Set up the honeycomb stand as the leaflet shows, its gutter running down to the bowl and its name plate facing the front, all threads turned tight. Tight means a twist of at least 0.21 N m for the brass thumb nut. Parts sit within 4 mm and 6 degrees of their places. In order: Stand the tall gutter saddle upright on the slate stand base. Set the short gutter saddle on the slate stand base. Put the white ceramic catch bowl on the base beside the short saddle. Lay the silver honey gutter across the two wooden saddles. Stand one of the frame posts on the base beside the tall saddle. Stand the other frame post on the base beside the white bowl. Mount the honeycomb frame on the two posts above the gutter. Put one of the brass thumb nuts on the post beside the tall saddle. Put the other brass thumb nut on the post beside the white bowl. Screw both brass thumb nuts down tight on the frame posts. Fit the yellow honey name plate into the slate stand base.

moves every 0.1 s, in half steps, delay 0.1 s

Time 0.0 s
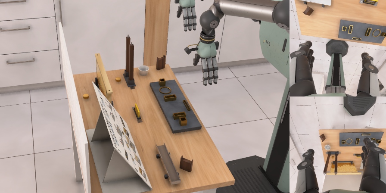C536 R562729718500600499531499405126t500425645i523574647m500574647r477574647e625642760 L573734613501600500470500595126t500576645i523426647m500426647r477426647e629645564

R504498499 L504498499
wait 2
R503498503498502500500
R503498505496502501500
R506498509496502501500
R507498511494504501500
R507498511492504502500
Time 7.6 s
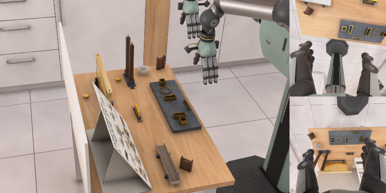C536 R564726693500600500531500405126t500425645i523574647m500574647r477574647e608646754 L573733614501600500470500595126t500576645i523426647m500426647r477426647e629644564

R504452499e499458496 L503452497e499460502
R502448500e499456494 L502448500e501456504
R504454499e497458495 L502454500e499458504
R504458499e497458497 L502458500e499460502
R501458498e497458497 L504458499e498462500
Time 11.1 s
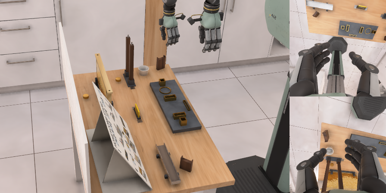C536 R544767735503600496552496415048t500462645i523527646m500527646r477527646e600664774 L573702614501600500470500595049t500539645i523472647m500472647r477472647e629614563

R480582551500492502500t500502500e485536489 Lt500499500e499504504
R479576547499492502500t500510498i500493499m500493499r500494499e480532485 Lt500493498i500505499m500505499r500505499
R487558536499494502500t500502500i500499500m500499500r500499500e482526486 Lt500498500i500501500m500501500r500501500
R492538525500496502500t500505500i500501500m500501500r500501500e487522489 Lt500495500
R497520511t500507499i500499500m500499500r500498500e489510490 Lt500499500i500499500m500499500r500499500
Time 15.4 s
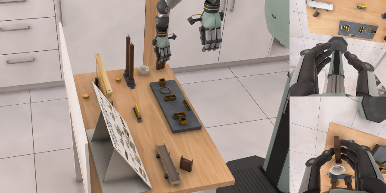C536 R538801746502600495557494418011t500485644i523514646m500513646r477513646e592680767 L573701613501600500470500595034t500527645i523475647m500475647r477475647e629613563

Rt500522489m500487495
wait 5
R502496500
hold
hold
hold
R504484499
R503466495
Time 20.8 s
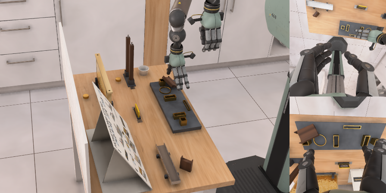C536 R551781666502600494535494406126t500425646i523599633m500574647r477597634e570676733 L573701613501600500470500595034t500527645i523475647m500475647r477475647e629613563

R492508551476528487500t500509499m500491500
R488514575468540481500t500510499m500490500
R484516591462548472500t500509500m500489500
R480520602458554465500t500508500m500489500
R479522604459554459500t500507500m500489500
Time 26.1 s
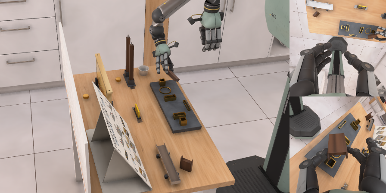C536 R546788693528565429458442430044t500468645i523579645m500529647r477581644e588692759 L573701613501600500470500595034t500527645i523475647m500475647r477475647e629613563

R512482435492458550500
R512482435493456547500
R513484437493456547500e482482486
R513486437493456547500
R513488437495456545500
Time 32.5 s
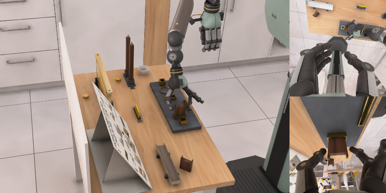C536 R556795631514586452597499526062t500459645i523602629m500539647r477602629e569688724 L573701613501600500470500595034t500527645i523475647m500475647r477475647e629613563

R502498500
hold
R502496501
R500484508
R498468517t500498500m500501500
R497460521t500495500m500505500
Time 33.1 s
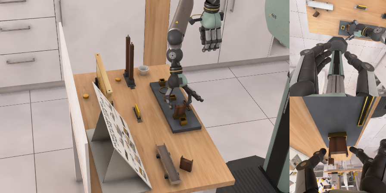C536 R556794632513586452597499526062t500459645i523602629m500539647r477602629e569687725 L573702613501600500470500595034t500527645i523475647m500475647r477475647e629613563

R497460521t500491500m500508500
R501474512t500489500m500511500e501480510
Rt500488500m500511500
Rt500488500m500511500
Rm500508500
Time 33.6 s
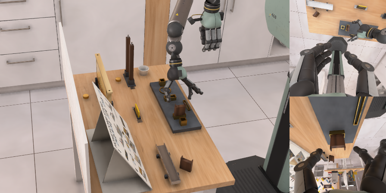C536 R555787636513586452597499526087t500447645i523602629m500552647r477602629e570682730 L573701613501600500470500595034t500527645i523475647m500475647r477475647e629613563

hold
Rt500497500i500499501
Rt500495500i500494505m500504500r500494505
Rt500491501i500484511m500510500r500484511
R502498500t500488501i500477515m500510501r500478515
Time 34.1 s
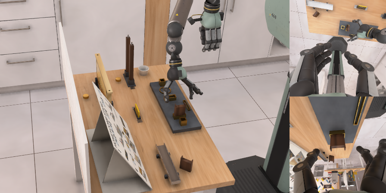C536 R555787636514586452597499526100t500440645i523601630m500558647r477601630e570682730 L573701613501600500470500595034t500527645i523475647m500475647r477475647e629613563

Rt500489501i500478513m500511500r500478513
Rt500494500m500508500
Rt500495498
Rt500497499
Rr500498500
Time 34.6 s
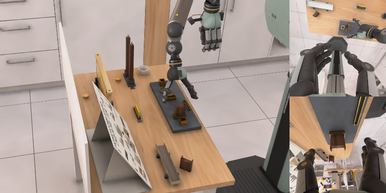C536 R555787636514586452597499526126t500427646i523575647m500575647r477575647e570682730 L573701613501600500470500595034t500527645i523475647m500475647r477475647e629613563

R507494502504500501500t500502500i500496500m500497500r500496500
R516484515513500503500t500507500i500493500m500493500r500493500
R526470529524500506500t500510499i500491499m500491499r500491499
R537460540535502510500t500510499i500490499m500490499r500490499
R545452546542500512500t500509499i500490499m500490499r500490499
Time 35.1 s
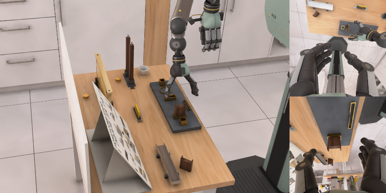C536 R558783641510592463597499525115t500433645i523566647m500566647r477565647e569678730 L573702613501600500470500595034t500527645i523475647m500475647r477475647e629613563

R548450550544500512500t500507500i500490500m500490500r500490500
R541454547542500510500t500506500i500490500m500490500r500490500e489442447
R530466536533500508500t500505500i500489500m500489500r500489500e491454449
R520476524522500507500t500506500i500495500m500495500r500495500e495476462
Rt500508500i500495500m500495500r500495500
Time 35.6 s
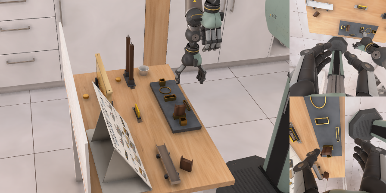C536 R568772654500600496597501525089t500443645i523550646m500550647r477550646e567663722 L573701613501600500470500595034t500527645i523475647m500475647r477475647e629613563

R505496503t500509500m500497500
Rt500501500i500496500m500497500r500496500
Rt500498500i500499500m500499500r500499500
Rt500500499i500499500m500499500
Rt500502500 B502498500
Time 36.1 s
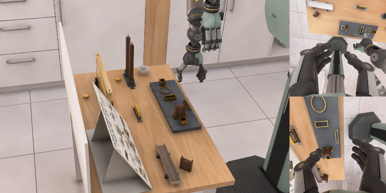C536 R568771655500600499597501525082t500447645i523546646m500547647r477546646e567662720 L573701613501600500470500595034t500527645i523475647m500475647r477475647e629613563

Rt500508500i500496500m500496500r500497500 B508491498
Rt500503500i500500501m500499500r500500501 B517482497
Rt500503500i500499500m500499500r500499500 B525472496
Ri500502500m500501500r500501500 B532464494
B537458493
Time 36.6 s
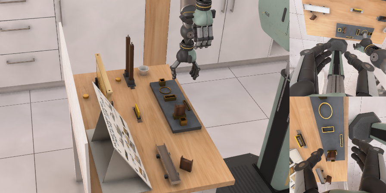C536 R561771659499600499597501525075t500452645i523545647m500545647r477545647e559662725 L565701618500600501471499596034t500527645i523475647m500475647r477475647e619613569

Ri500501500 B540455492
Rm500501500 B541454492
B540456493
B537459493
B533463494
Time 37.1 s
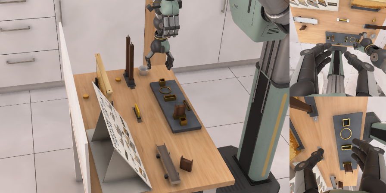C536 R529771683500600499598501522075t500453645i523546647m500546647r477545647e533662746 L532702642501600500474500597034t500527645i523475647m500475647r477475647e589613587

B527470495
B519479496
B511488498
hold
hold
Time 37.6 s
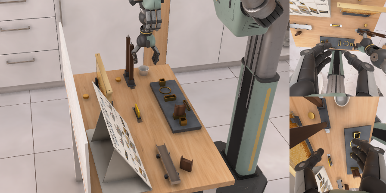C536 R515772694500600498598501520075t500453645i523546647m500546647r477545647e518662759 L517702653501600500475500597034t500527645i523475647m500475647r477475647e572613599

hold
hold
hold
hold
hold
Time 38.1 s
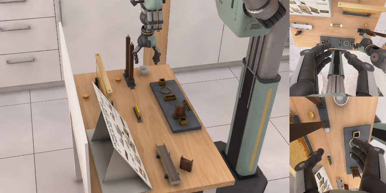C536 R516771693500600499598501520076t500453645i523546647m500546647r477546647e518662758 L518702652501600500475500597034t500527645i523475647m500475647r477475647e572613599

hold
hold
hold
L510516481500488500500
L515534461500474500500
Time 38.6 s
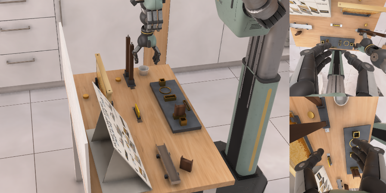C536 R516771693499600499598501520076t500453645i523546647m500546647r477546647e518662759 L519701652501600500475500597034t500527645i523475647m500475647r477475647e572613599

L522552441502462500500
L529564429502454500500
L534568423500450500500
L534566423500448500500
L532568424502448500500
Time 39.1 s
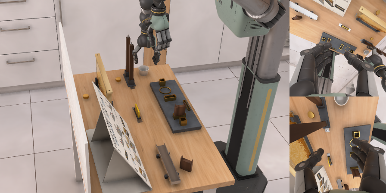C536 R516771693500600499598501520076t500453645i523546647m500546647r477546647e518662759 L525718634501600501438500578034t500527645i523475647m500475647r477475647e573622582

L531568426502450500500e523544436
L530568424500448498500
L530566424500448498500
L533568426500450500500
L531566426500450500500
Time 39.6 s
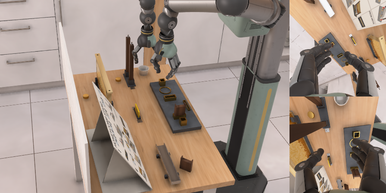C536 R516771693499600499598501520076t500453645i523546647m500546647r477546647e518662759 L532736615501600503410500543034t500527645i523475647m500475647r477475647e580635564

L531566426500450498500
L531568426500450498500
L529566427500450498500e541564457
L531566426500450498500
L530568424500448500500e547560465
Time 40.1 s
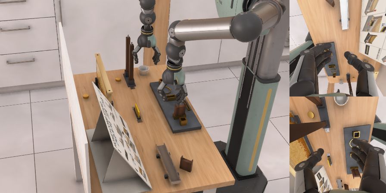C536 R516771693499600499598501520076t500453645i523546647m500546647r477546647e518662759 L541757591502600504400502491034t500527645i523475647m500475647r477475647e592651550

L529568427500448500500e548562469
L530568424500448498500e547562474
L531566426498450499500e543556481
L531566426498450499500e536542487
L529566427500450498500
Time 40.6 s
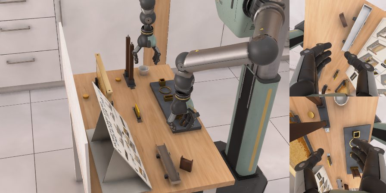C536 R516771693499600499598501520076t500453645i523546647m500546647r477546647e518662759 L549776570502600504417504445034t500527645i523475647m500475647r477475647e606667542

L529566427500450498500
L529564429500452498500
L523550445500462500500
L515534463498474500500
L508514482498486500500
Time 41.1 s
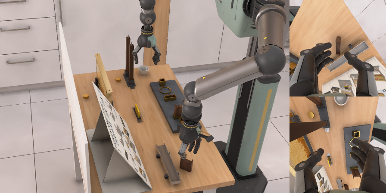C536 R516771693499600499598501520076t500453645i523546647m500546647r477546647e518662759 L555793552502600506447506416034t500527645i523475647m500475647r477475647e613675540

L503502497
hold
hold
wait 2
L501496504
L500496506
